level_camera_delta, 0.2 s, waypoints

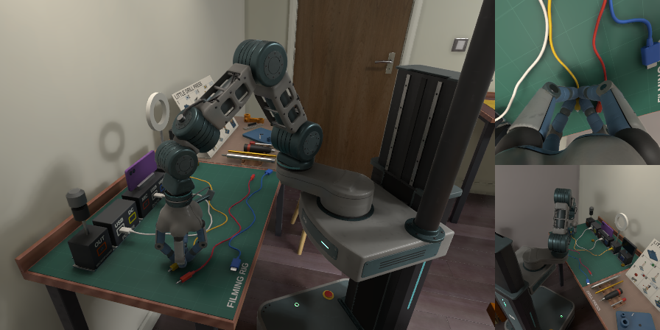R -160 540 560, -4 100 -4, 10 -4 -99, 6, tips 0 -9 155, 12 0 155, 0 17 158, -17 0 158. Base. Camera 1361, 0 46 89, 100 0 0

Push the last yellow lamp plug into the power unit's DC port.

R500495500500499500494t500504498i494500497m500488494r512500494 B500500500
